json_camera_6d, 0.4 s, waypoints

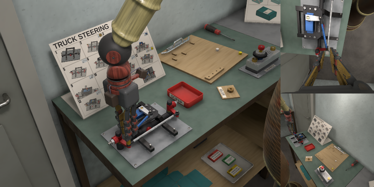R -41 111 889, 8 79 61, 73 37 -57, 20. Base. Camera 1621, -7 -79 -61
{"arm": {"position": [-0.041, 0.111, 0.889], "rotation": [0.680, -0.488, 0.547, 0.729, 0.373, -0.574], "gripper": 0.020}, "base": [0.000, 0.000, 0.000]}

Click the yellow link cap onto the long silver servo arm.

{"arm": {"position": [-0.012, 0.063, 0.897], "rotation": [0.680, -0.488, 0.547, 0.729, 0.373, -0.574], "gripper": 0.026}, "base": [0.000, 0.000, 0.000]}
